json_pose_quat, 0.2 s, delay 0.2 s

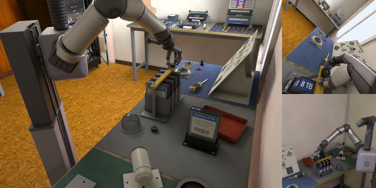R 533 -45 179, 0 0 -100, 86 51 0, 36, tips 12 15 104, 20 64 105, 5 64 105, -8 34 55. Base. Camera 218 -936 554, 15 85 -50, 98 -19 -3
{"arm": {"position": [0.533, -0.045, 0.179], "rotation": [0.002, -0.495, -0.869, 0.001], "gripper": 0.036, "thumb": [0.012, 0.015, 0.104], "index": [0.020, 0.064, 0.105], "middle": [0.005, 0.064, 0.105], "ring": [-0.008, 0.034, 0.055]}, "base": [0.000, 0.000, 0.000]}

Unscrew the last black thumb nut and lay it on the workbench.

{"arm": {"position": [0.533, -0.044, 0.179], "gripper": 0.023, "thumb": [0.013, 0.021, 0.104], "index": [0.020, 0.054, 0.105], "middle": [0.005, 0.057, 0.105], "ring": [-0.008, 0.034, 0.054]}}
